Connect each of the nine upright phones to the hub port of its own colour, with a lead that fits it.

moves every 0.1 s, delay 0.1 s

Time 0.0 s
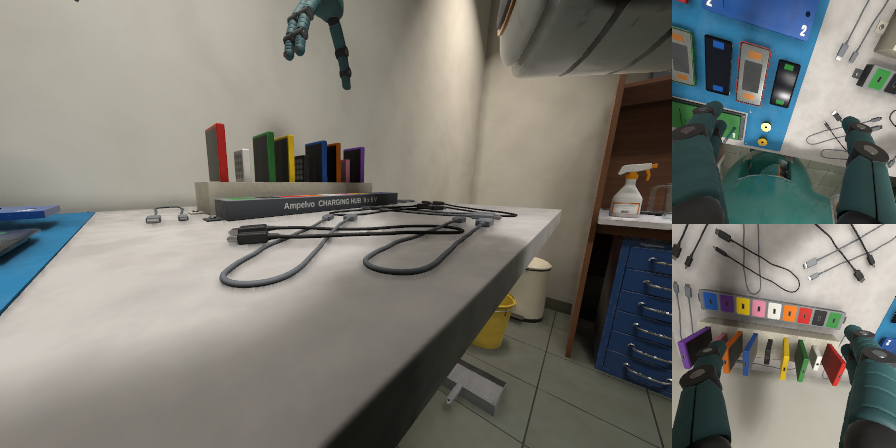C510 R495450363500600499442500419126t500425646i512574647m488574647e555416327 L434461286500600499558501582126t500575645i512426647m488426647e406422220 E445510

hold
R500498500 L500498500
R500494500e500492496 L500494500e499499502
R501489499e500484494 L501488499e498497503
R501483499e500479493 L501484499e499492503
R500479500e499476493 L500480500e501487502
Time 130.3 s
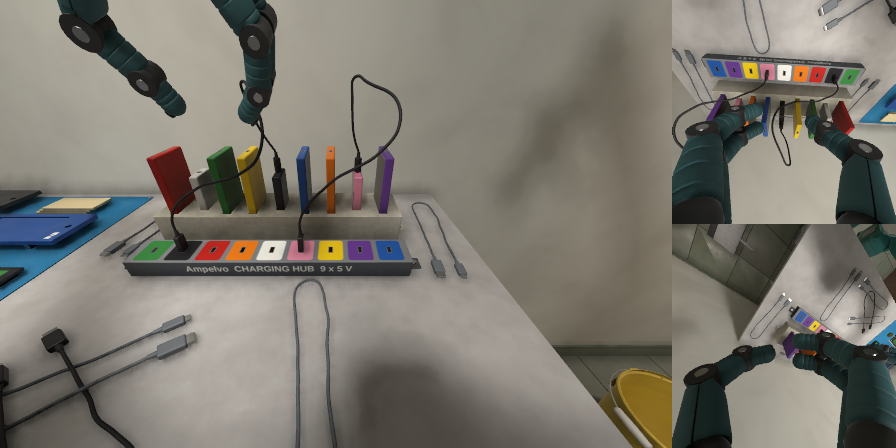C533 R568476315474596500423479439015t500483630i512516631m488515631e619452258 L474505300500591542400500500045t500532645i512469647m488470646e400457276 E500533

R492519513492534498500t500503498i500498498m500498498 Lt500495500i500505500m500505500
R491525517490543498500t500500499i500499499m500499499 Lt500496499i500503499
R490529520489549497500t500503499i500496499m500497499 Lt500485496i500511497m500511497
R489530520488552497500t500505497i500494498m500495498e487505513 Lt500496499i500504499m500503499
R489530520489553497500t500506497i500494498m500495498e487504513 Lt500490497i500509498m500508498
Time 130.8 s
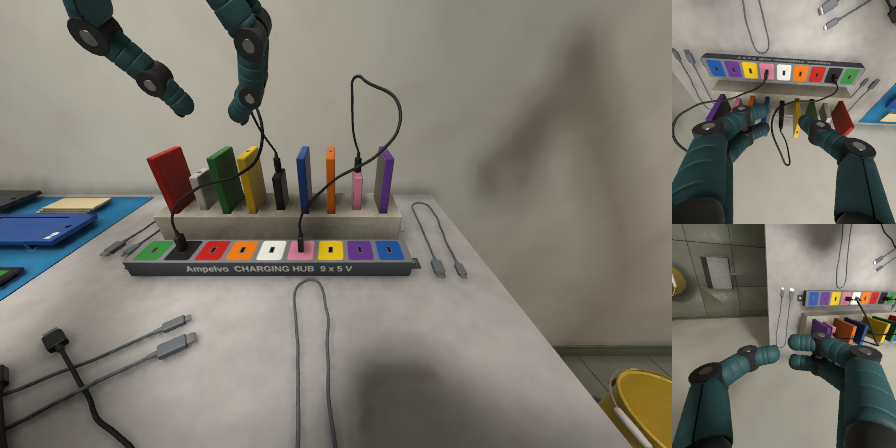C533 R564487323478598500402478503007t500488628i512511630m488512629e615455263 L474505301500591542400500500028t500522644i512477646m488478646e399457276 E500533

R489530520490554497500t500499501i500501501m500501501 Lt500507503i500496502m500495502
R489532519491554497500t500497503i500503502m500502502 Li500495502
R489530519492553497500
R490531518492553497500m500501501 Lt500503500
R490533517492554496500
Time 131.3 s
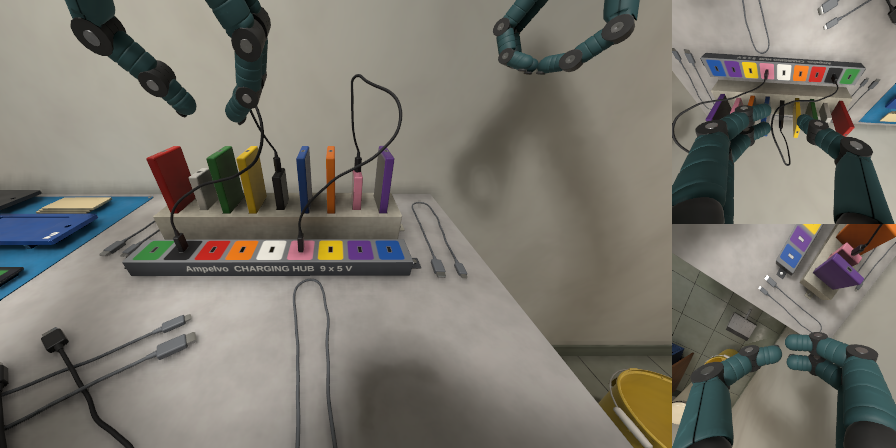C533 R559503333485599500449492585004t500489629i512510630m488510630e607459271 L474505301500591542400500500030t500524646i512477647m488477647e399457276 E500533

R491533516493554496500e482509512
R491534515495554497500e484509510
R492534514496554497500
R493536511496554497500
R495536509496554496500
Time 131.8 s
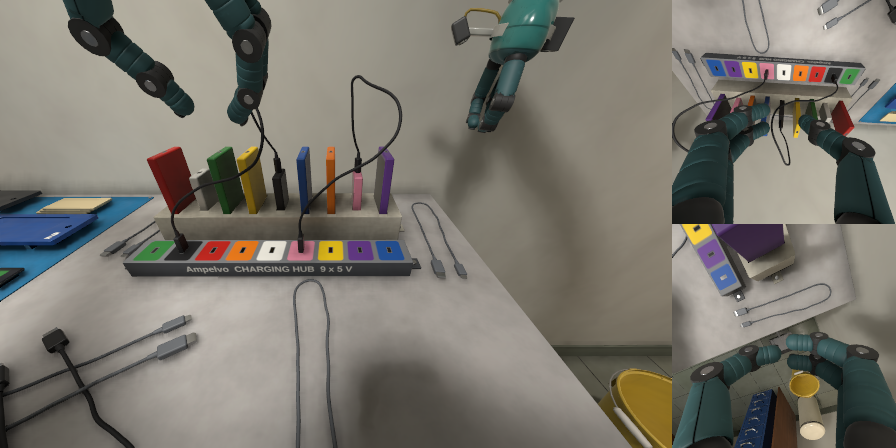C533 R554522342491600500544504590004t500489629i512510630m488510630e597465277 L474505301500591542400500500032t500525645i512477647m488476647e399458276 E500533

R496537507497554496500
R497538505498553497500e488515505
R498541504499548497500e490517503
R499543503499540497500e489520502
R499544501500529498500
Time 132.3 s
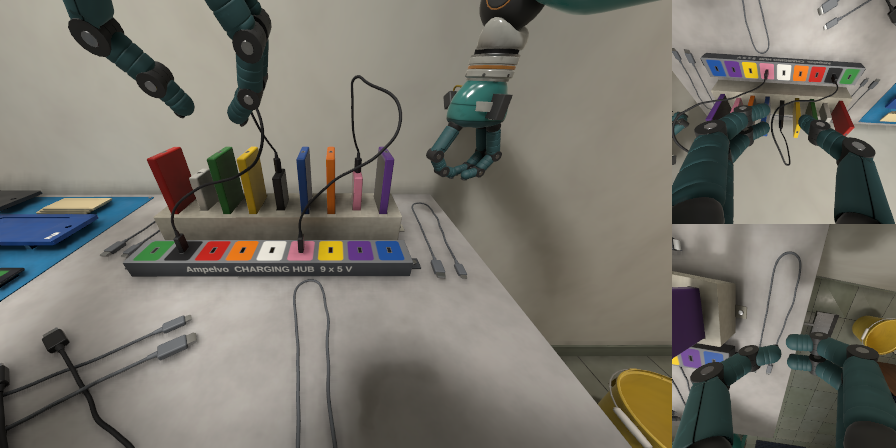C533 R552542345498600500599502516004t500489629i512510630m488510630e590474280 L474505301500591542400500500032t500525645i512477647m488476647e399457276 E500533

R500538501501519499500
R500530500500509500500
R500521500500503500500
R500511500
hold
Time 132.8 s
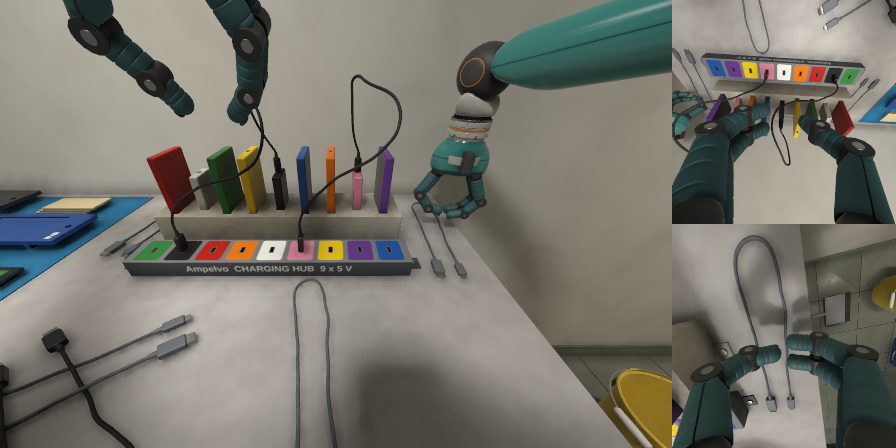C533 R552560345500600499599500484004t500489629i512510630m488510630e585484281 L474505301500591542400500500032t500525645i512477647m488476647e399457276 E500533

hold
hold
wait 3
R500501501500501500500
R501503501500502500500
R501505502500503500500
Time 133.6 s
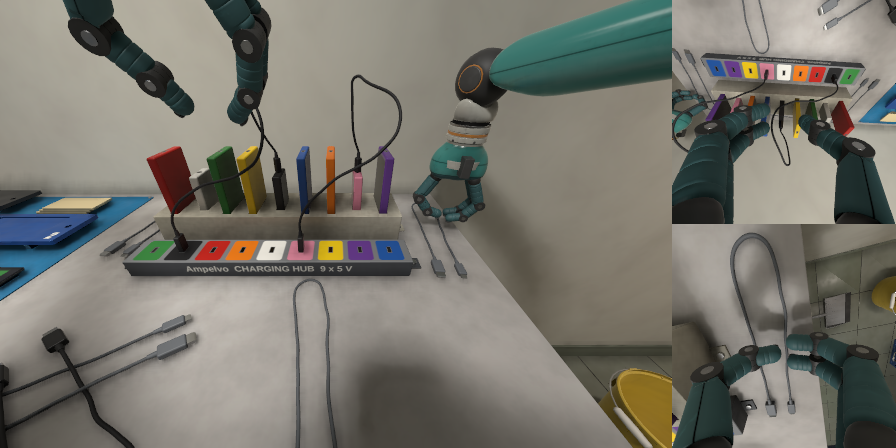C533 R552561345500600500599500484004t500489629i512510630m488510630e585485281 L474505301500591542400500500032t500525645i512477647m488476647e399458276 E500533

R501506501
R501506500500501500500
R500505500
R500505500
R500506500
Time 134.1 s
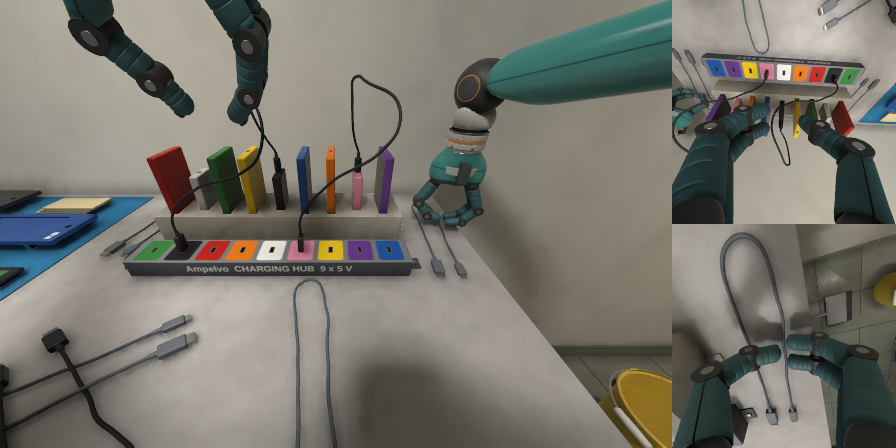C533 R553564346500600500598500481004t500489629i512510630m488510630e584486281 L474505301500591542400500500032t500525645i512477647m488476647e399457276 E500533

R500506500
R500506501
R500506501
R500506500
R500500500i500501501
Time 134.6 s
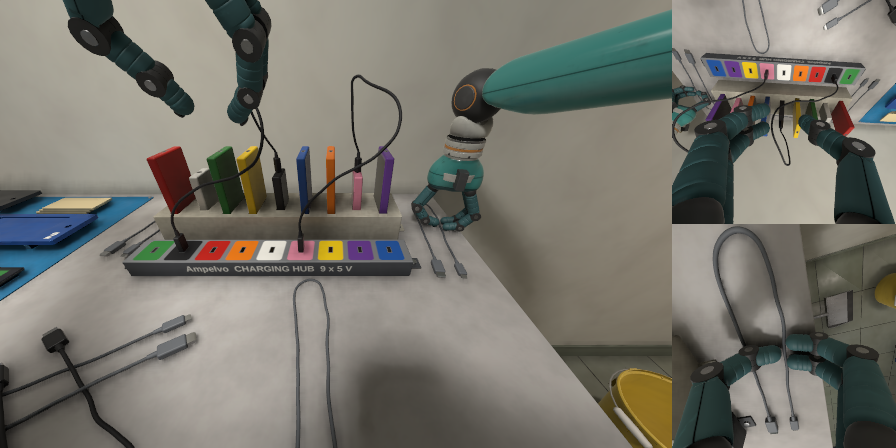C533 R552567346500600500598500481004t500489629i512510630m488510630e583488281 L474505301500591542400500500032t500525645i512477647m488476647e399457276 E500533

Rt500499501m500501501
R500500500
hold
Ri500501501
Rm500500501
Rt500505501i500496501m500496501
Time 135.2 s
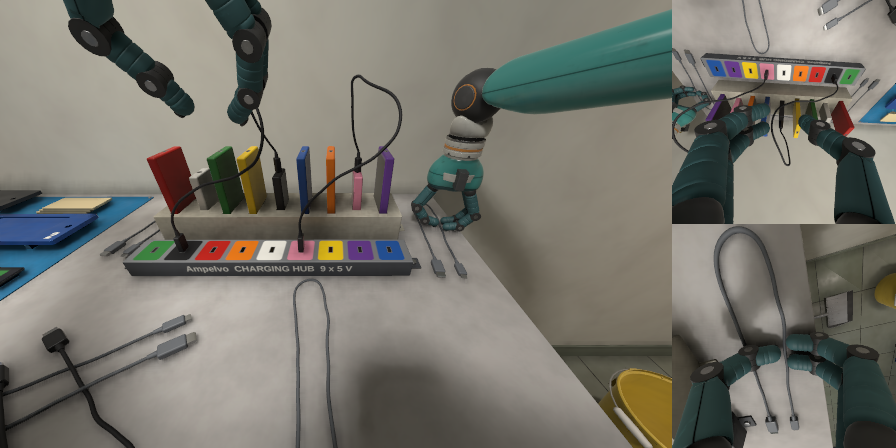C533 R552567346500600500598500481005t500488629i512510630m488511630e583488281 L474505301500591542400500500032t500525645i512477647m488476647e399458276 E500533

Rt500505500
R500502500t500505500i500495500m500495500
Rt500504500i500495500m500495500
Rt500504500i500495500m500495500
R500501499t500500499i500494500m500494500
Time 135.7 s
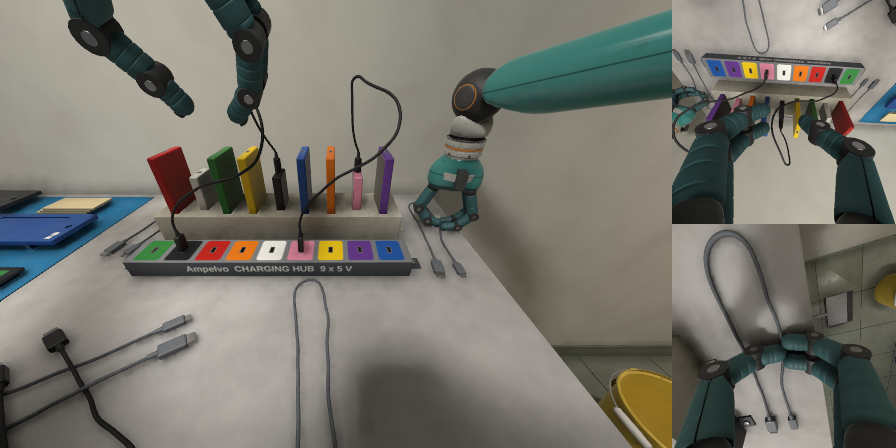C533 R553567346500600500598500481000t500493630i512506631m488506631e583488281 L474505301500591542400500500032t500525645i512477647m488476647e399458276 E500533

Rt500501499i500498499m500498499
Rt500505496i500496497m500496497
R499502500t500509495i500495496m500495496
R499501500t500510495i500493496m500493496
Rt500509495
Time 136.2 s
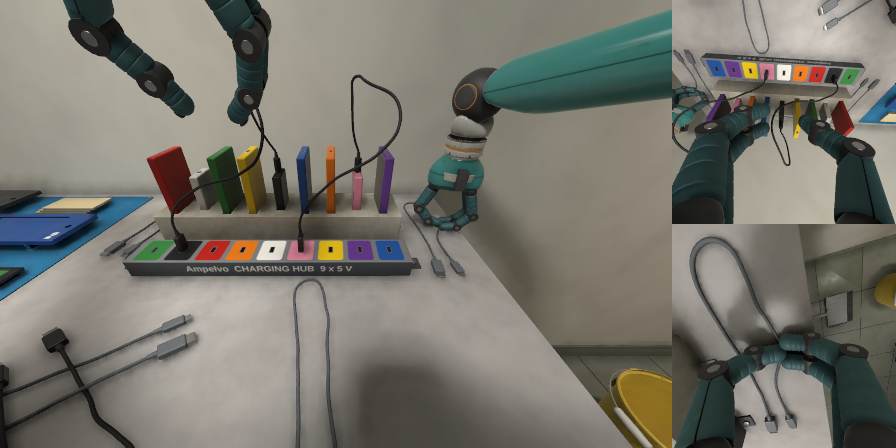C533 R553567346500600500598500481000t500494630i512504631m488504631e583488280 L474505301500591542400500500032t500525645i512477647m488476647e399458276 E500533

hold
hold
hold
R500492500
R500483500
R500470500
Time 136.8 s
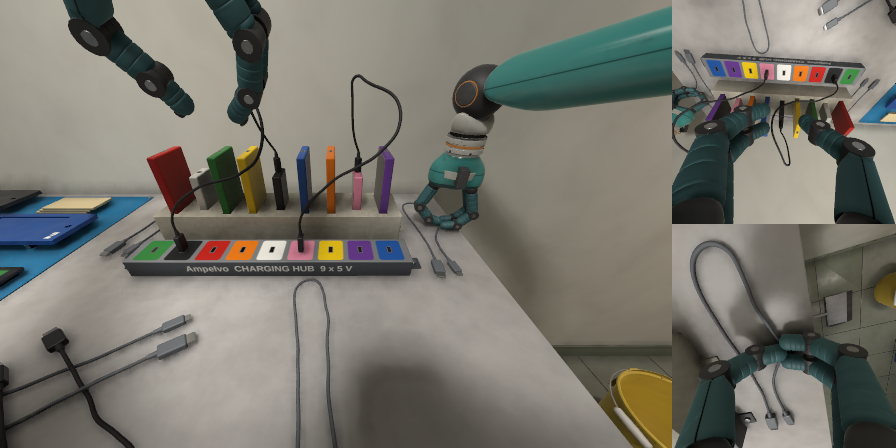C533 R553564346500600500598500481000t500494630i512504631m488504631e584487280 L474505301500591542400500500032t500525645i512477647m488476647e399457276 E500533

R500464499
R500467500
R499477500
R500489500
hold
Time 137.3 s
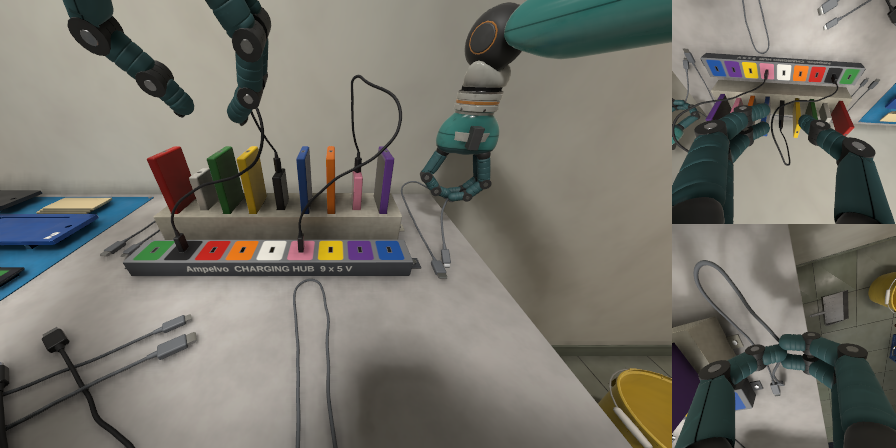C533 R552550346500600500598500481000t500494630i512504631m488504631e588480281 L474505301500591542400500500032t500525645i512477647m488476647e399457276 E500533

R500500500
hold
hold
hold
B497500500
B486500501
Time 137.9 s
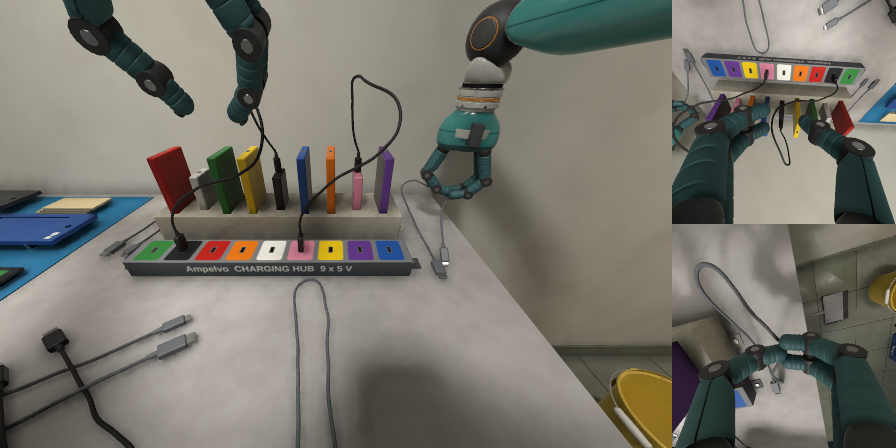C533 R552549346500600500598500481000t500494630i512504631m488504631e588479281 L474505301500591542400500500032t500525645i512477647m488476647e399457276 E500533

B471499502
B460499502
B459499502
B469499501
B486499501
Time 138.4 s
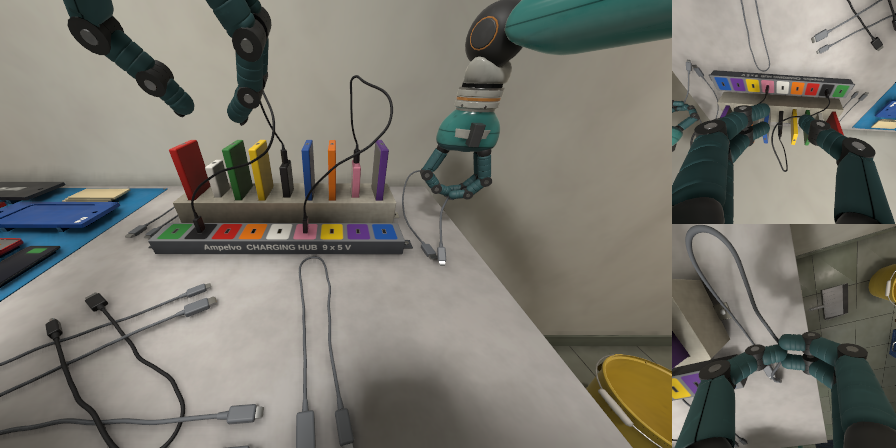C533 R552549346500600500598500481000t500494630i512504631m488504631e588480281 L474504301500591542400500500032t500525645i512477647m488476647e399458277 E500533

hold
hold
hold
hold
hold
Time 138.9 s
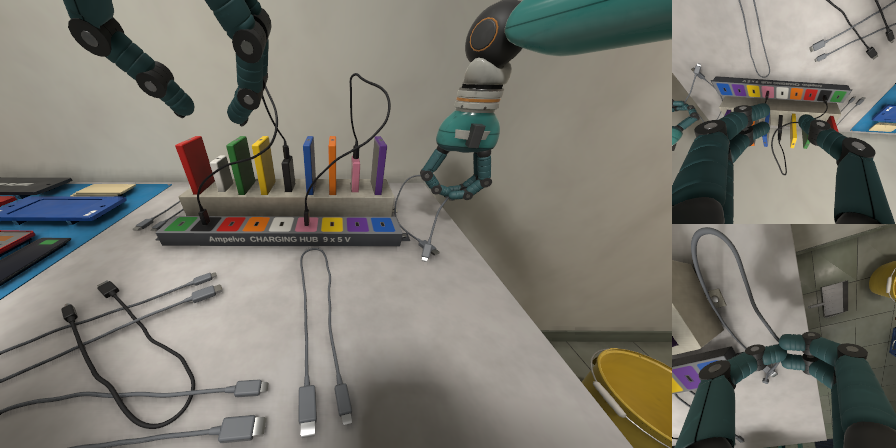C533 R552550346500600500598500481000t500494630i512504631m488504631e588479280 L474505301500591542400500500032t500525645i512477647m488476647e399457275 E500533

hold
hold
hold
hold
hold
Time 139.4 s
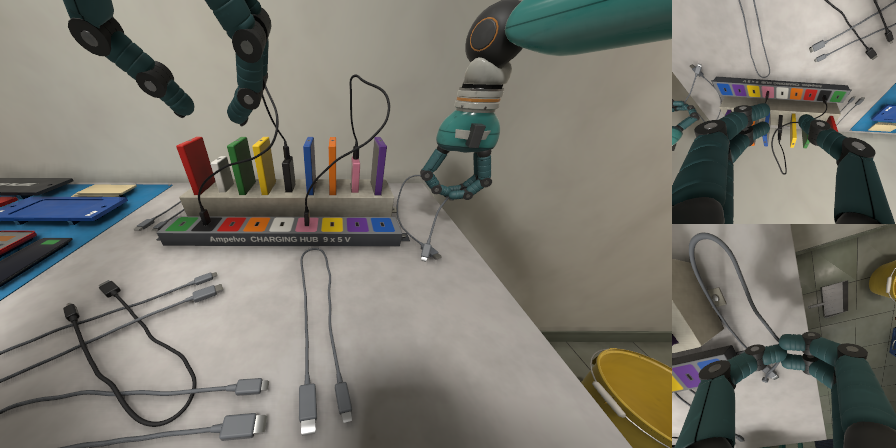C533 R552549346500600500598500481000t500494630i512504631m488504631e588479280 L474505301500591542400500500032t500525645i512477647m488476647e399457276 E500533

hold
hold
hold
R500493500
R500484499500499500500
